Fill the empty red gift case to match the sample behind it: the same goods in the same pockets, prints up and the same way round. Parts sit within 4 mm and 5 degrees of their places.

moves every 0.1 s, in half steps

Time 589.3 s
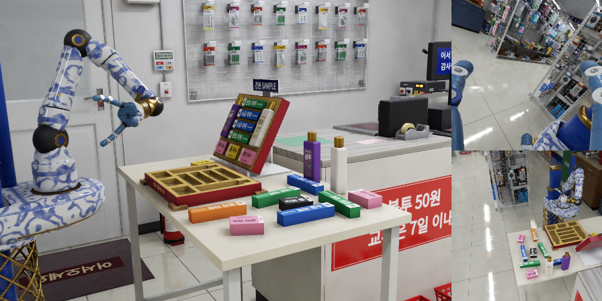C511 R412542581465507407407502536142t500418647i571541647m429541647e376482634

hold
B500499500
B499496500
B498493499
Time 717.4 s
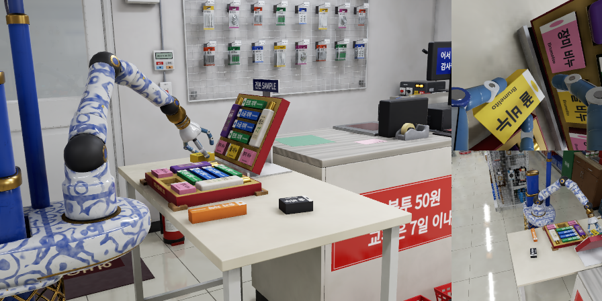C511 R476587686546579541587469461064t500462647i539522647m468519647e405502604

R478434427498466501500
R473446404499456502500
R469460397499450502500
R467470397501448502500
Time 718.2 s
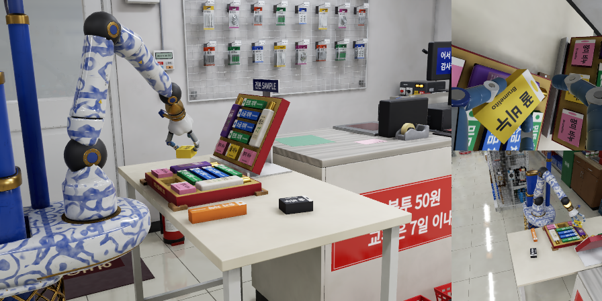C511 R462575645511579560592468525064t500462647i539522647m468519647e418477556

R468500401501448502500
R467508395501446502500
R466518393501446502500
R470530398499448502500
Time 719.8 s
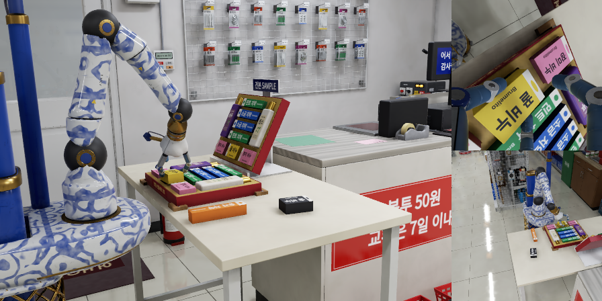C511 R450589612477584549561473575064t500462647i539522647m468519647e419476549

R499510502
R495506506
R499506502504500501500
R503508497509500503500
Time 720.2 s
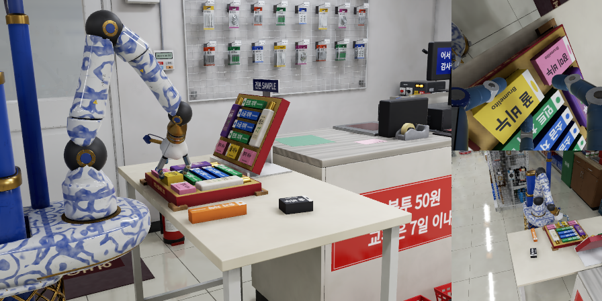C511 R450591613477583550561472574064t500462647i539522647m467519647e421477550

R505508494509500503500
R505506494509502503500
hold
hold
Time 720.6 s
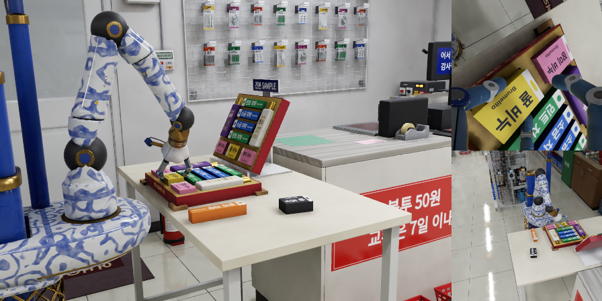C511 R451592612475580555562469572064t500462647i539522647m468518647e425478550

R500500500
hold
Rt500502500m501499499
R501500502t500501500m501500500
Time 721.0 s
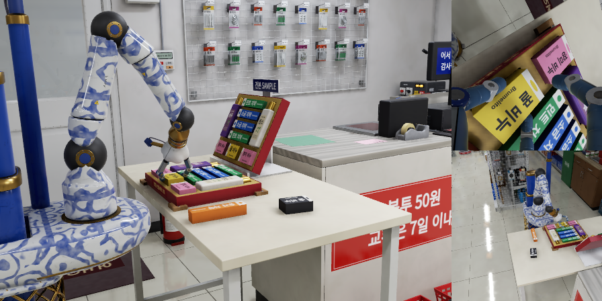C511 R450592612475580555562469572065t500461647i539522647m467519647e425478550

R501500502500498500500t500499500m499500500
R501498502i501501500m499500500
R500496500t500499500i502501500
R500492500t500499500i503502500m498501500
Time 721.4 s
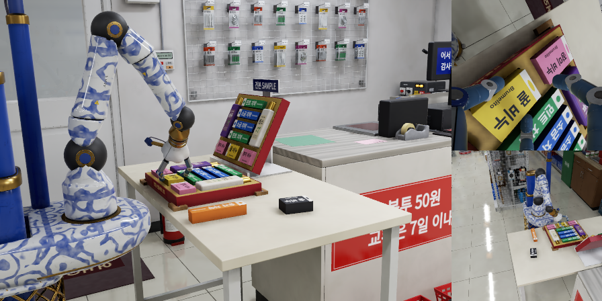C511 R451592612475580555561469573068t500459647i540523647m466520647e425478550

R500488500t500494500i506503500m494504500
R500480500t500488500i510506500m488507500
R499470498t500484500i513508500m485509499
R505454494501502502500i509506500
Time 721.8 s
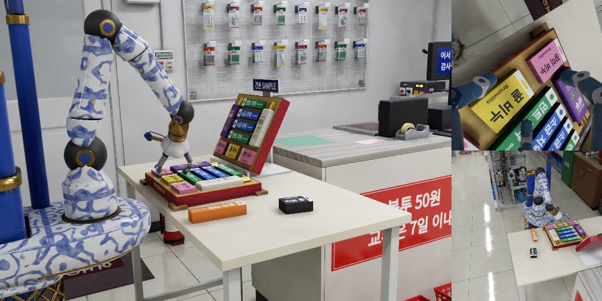C511 R451588612475580555562469573090t500448647i549528647m456525647e421477549

R514438485502508501500i504503500
R536430466504516501500i499500500
R555430448505524503500i497498500
R572440433507532504500
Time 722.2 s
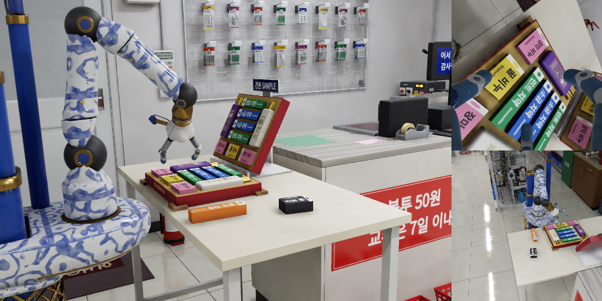C511 R458573606481578560570468564101t500442647i552530647m450529646e410475545

R582454425509538503500
R587466422511540501500
R589476419511540501500
R588484417511540501500
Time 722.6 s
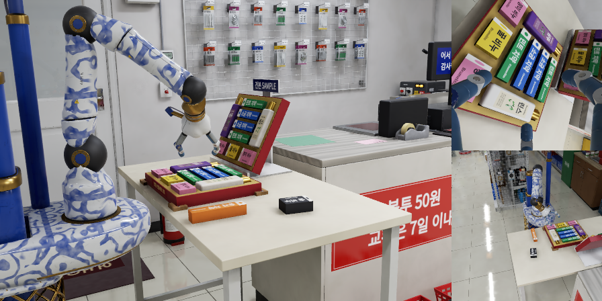C511 R476565589498573569585465539100t500442647i550529647m450529646e410475542

R589490419510540499500
R589496419510542497500
R587502420508542498500
R577510429508538498500
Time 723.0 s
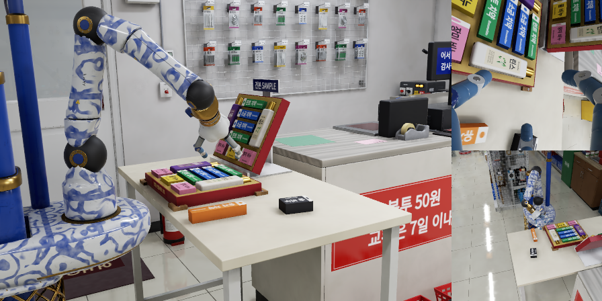C511 R498564570522567571593463506100t500442647i550529647m450529646e417476540

R566516441507532496500
R546520459503522497500
R528520475501514498500
R513512488
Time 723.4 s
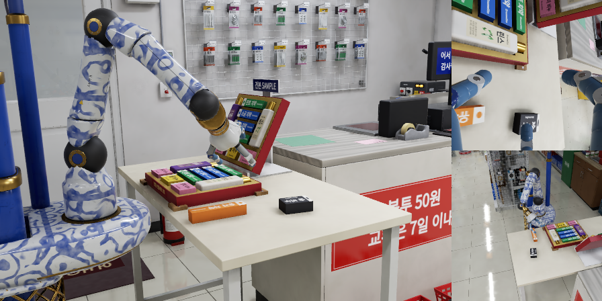C511 R507568562533564569592462492100t500442647i550529647m450529646e424477538

hold
hold
hold
hold
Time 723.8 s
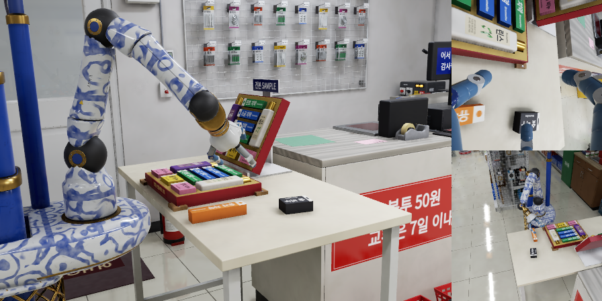C511 R507568562534564569592461491100t500442647i550529647m450529646e424477538

hold
hold
hold
hold
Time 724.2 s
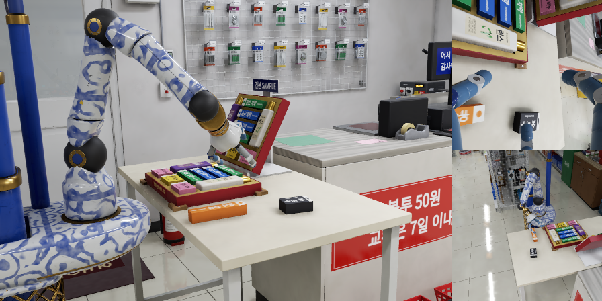C511 R507568562534564569592461492100t500442647i550529647m450529646e424477538

done
